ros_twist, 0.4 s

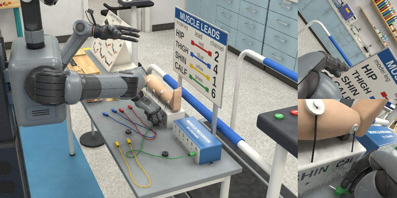R 523 159 20, 17 7 -98, 65 -76 6, 8, tips 18 38 121, 25 62 123, 6 62 123, -13 40 65. L 441 331 390, 60 -80 -2, -78 -59 21, 96, tips 17 13 122, 29 -106 123, 6 -107 125, -18 -107 121. Base. Camera 110 -1360 941, 22 86 -46, 97 -24 0

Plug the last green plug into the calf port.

right_twist: {linear: {x: 0.000, y: 0.001, z: -0.009}, angular: {x: 0.00, y: 0.00, z: 0.00}}
right_gripper: {position: 0.025}
right_thumb: {thumb_x: -0.003, thumb_y: -0.039, thumb_z: 0.011}
right_index: {index_x: 0.000, index_y: 0.014, index_z: 0.007}
right_middle: {middle_x: 0.000, middle_y: 0.012, middle_z: 0.007}
right_ring: {ring_x: 0.000, ring_y: 0.000, ring_z: 0.004}
left_twist: {linear: {x: 0.000, y: 0.000, z: 0.000}, angular: {x: 0.00, y: 0.00, z: 0.00}}
left_gripper: {position: 0.096}
left_thumb: {thumb_x: 0.000, thumb_y: 0.000, thumb_z: 0.000}
left_index: {index_x: 0.000, index_y: 0.000, index_z: 0.000}
left_middle: {middle_x: 0.000, middle_y: 0.000, middle_z: 0.000}
left_ring: {ring_x: 0.000, ring_y: 0.000, ring_z: 0.000}
cmd_vel: {linear: {x: 0.000, y: 0.000}, angular: {z: 0.000}}
